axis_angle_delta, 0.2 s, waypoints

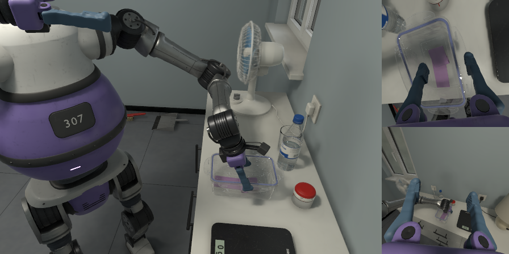R 394 48 1396, 38 92 -7, 87 -38 -31, 100. L 516 356 895, 21 34 -92, 70 -70 -10, 78. Camera 855 -135 1483, -63 51 -58, 63 78 0

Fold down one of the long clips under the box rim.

right position: -0.1 0.1 0.0; rotation: -0.65 -0.65 0.40 0.1
left position: 0.0 -0.1 -1.3; rotation: 0.70 0.72 0.01 6.1
